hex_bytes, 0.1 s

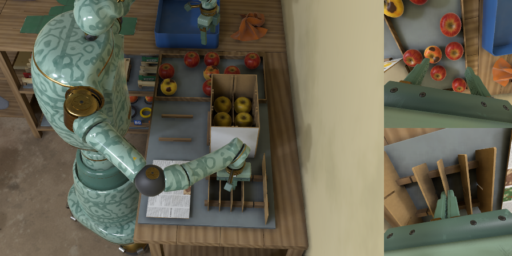R 113 1373 814, -1 100 1, -100 -1 5, 2. L 44 1249 1466, 1 100 -1, 44 1 90, 76. Base. Camera 1454, -2 79 62, 100 2 0

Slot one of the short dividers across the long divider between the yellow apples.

800800800800800800FFF8008008008008008004EE800800800
